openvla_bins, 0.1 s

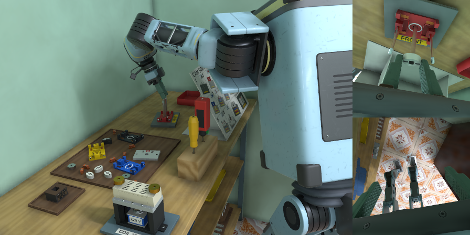R 508 -231 1168, 4 92 40, 98 -11 15, 110. L -53 -102 1364, 44 85 29, 15 -39 91, 30. Base. Camera 572, -4 -92 -39

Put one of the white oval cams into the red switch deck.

128 128 128 128 128 128 255 128 130 129 128 128 128 65 128 128 128
